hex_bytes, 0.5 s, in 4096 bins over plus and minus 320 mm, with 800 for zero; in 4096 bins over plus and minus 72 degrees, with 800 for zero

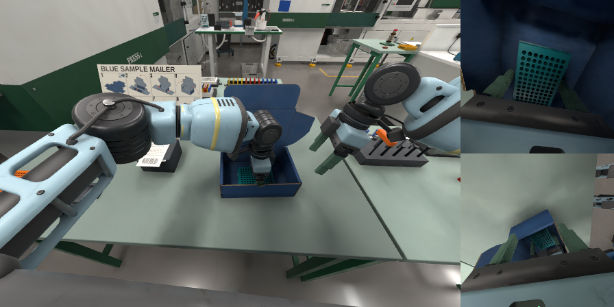R 243 316 289, -25 97 -1, -22 -7 -97, 84. L 88 444 317, 1 100 -1, -3 1 100, 92. Base. Head 5 46. Camera 460, 0 72 69, 100 0 0

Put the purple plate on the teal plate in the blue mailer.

8008008008008008003CB7FF7FF77A8008008001C5800800800800800
